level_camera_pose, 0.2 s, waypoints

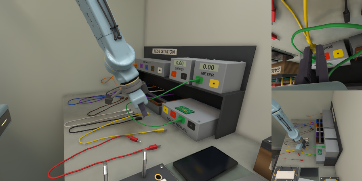R 30 205 448, 41 91 8, -18 0 98, 9. Base. Camera 275, 1 28 96, 100 -2 0
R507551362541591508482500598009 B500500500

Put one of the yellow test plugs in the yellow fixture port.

R507551363541591508482500598000
